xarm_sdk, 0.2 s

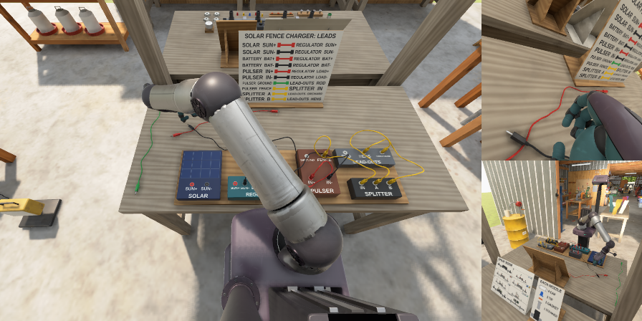R 585 369 960, 0 0 -100, 74 -67 0, 13, tips 17 27 106, 18 66 108, 6 44 74, -10 40 66, -21 39 60. Base. Head 0 62. Camera 7 156 1643, 47 0 -88, 0 -100 0
arm.set_servo_cartesian([584.9, 369.2, 960.4, -179.9, 0.1, 47.9])
arm.set_gripper_position(113)
arm.move_thumb(17.4, 27.2, 106.0)
arm.move_index(17.5, 66.4, 107.6)
arm.move_middle(6.1, 43.6, 73.9)
arm.move_ring(-9.8, 39.9, 66.4)
arm.move_little(-20.9, 39.3, 59.7)
base.move(0.0, 0.0, 0.0)
head.move(0.0, 61.9)

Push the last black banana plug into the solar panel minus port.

arm.set_servo_cartesian([595.0, 379.3, 921.3, -179.9, 0.1, 47.9])
arm.set_gripper_position(116)
arm.move_index(17.5, 67.1, 107.6)
arm.move_middle(6.1, 43.7, 73.9)
arm.move_ring(-10.0, 39.9, 66.4)
arm.move_little(-20.7, 39.3, 59.8)
base.move(-0.1, 0.1, 0.0)
